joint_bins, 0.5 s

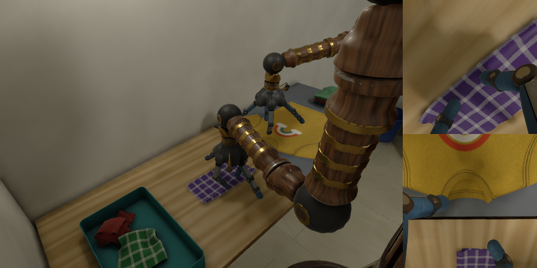R joints 55 55 -111 101 50 -79 -78, 576 -194 123, 1 0 -100, -70 71 -1, 88, tips 0 -53 179, 146 0 157, 0 54 179, -146 0 157. L joints 4 -2 -20 98 -1 -96 -74, 503 108 45, 0 0 -100, 1 100 0, 49, tips 0 34 179, 146 0 157, 0 -34 179, -144 0 159. Torso joints 598. Base. Camera -43 625 778, 67 -48 -57, -63 -78 -8

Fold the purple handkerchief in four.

128 128 128 128 128 128 128 115 128 128 128 128 128 128 128 128 128 128 128 128 128 126 129 119 127 140 128 63 128 128 128 128 128 128 128 128 128 127 128 127 128 128 128 128
